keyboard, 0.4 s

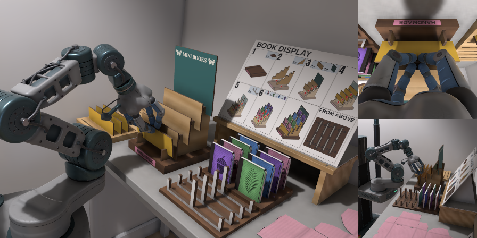R -56 373 889, 45 82 36, 1 -41 91, 13, tips 0 -15 158, 16 0 157, 0 16 157, -17 0 157. Base. Camera 492, 3 36 93, 100 -8 0

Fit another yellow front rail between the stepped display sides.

> d3 f4 w2 x12 thumb 0 6 -3 index -7 0 -4 middle 0 -7 -4 ring 7 0 -4
